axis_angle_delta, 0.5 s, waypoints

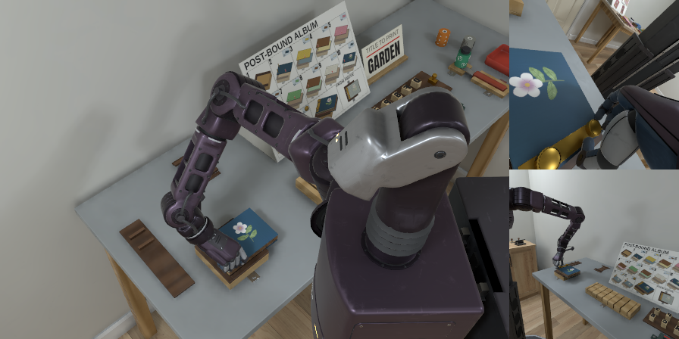R 268 -284 860, 0 0 -100, -93 36 0, 17, tips 14 19 90, 14 60 92, 6 37 62, -8 34 55, -18 33 50. Base. Camera 214 313 1895, -1 -64 -77, -100 2 0

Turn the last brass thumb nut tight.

position: -0.1 0.2 0.0; rotation: 0.01 0.00 1.00 14.0; gripper: 0.7; thumb: 0.0 0.4 0.0; index: 0.1 -0.9 0.0; middle: 0.0 0.0 -0.1; ring: 0.0 0.0 -0.1; little: 0.0 0.0 0.0
base: 0.0 0.0 0.0
